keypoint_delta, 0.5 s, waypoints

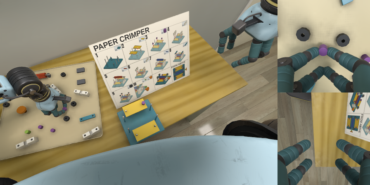R 274 297 275, 0 100 0, -45 0 89, 40, tips 19 -28 131, 19 28 131, -19 28 131, -19 -28 132. L -346 554 204, -8 100 1, -8 0 -100, 9, tips 18 12 131, 19 -14 131, -19 -5 130, -19 6 130. Base. Head -13 63. Camera 602, 0 89 45, 100 0 0

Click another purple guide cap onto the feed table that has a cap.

R501500500498501505502501497i500500500m500500500r500500500 L631460498495501518508501496t500487494i500520491m500516491r500483491 B500500500
